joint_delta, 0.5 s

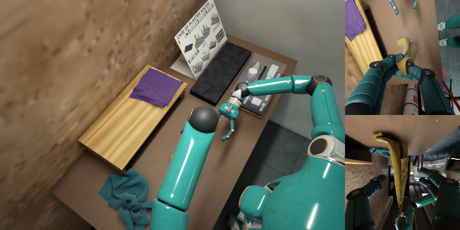R joints 37 82 -43 103 -23 55 -10, 405 -213 171, 6 94 -33, -100 3 -8, 72, tips 0 -45 145, 12 44 147, -12 44 146. L joints 126 43 -72 91 -67 90 -121, 422 -23 409, 17 -14 -97, -92 32 -21, 0, tips 0 0 143, 12 -4 147, -12 -4 148. Torso joints 477. Base. Camera 278 268 1121, 31 -41 -86, -83 -55 -4

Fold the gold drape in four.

R511478488508485478515478t500510500i500491500m500491500 L500500500500500500499500t500480487i500520489m500523488 B500500500
